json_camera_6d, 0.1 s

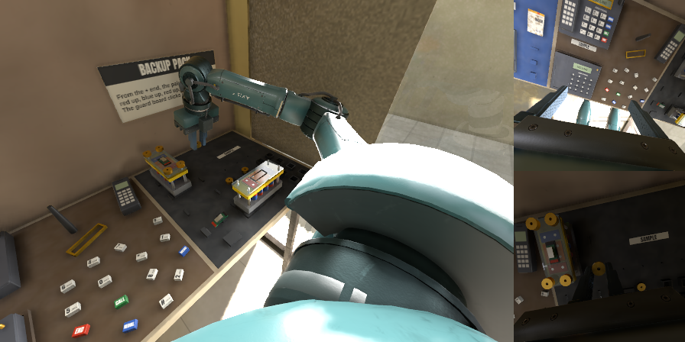R -177 -84 600, -20 63 75, 65 -48 59, 22. L -412 60 173, 0 77 63, 60 -51 62, 110. Base. Head -53 39. Camera 439, 0 -77 -63
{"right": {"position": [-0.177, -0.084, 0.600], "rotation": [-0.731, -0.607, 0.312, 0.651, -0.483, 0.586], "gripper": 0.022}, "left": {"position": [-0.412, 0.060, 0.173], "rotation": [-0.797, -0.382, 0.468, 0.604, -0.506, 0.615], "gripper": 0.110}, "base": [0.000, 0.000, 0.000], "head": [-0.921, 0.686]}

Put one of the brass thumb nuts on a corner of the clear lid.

{"right": {"position": [-0.141, -0.060, 0.572], "rotation": [-0.783, -0.562, 0.266, 0.582, -0.511, 0.632], "gripper": 0.013}, "left": {"position": [-0.412, 0.060, 0.173], "rotation": [-0.797, -0.383, 0.467, 0.604, -0.506, 0.616], "gripper": 0.110}, "base": [0.000, 0.000, 0.000], "head": [-0.921, 0.686]}
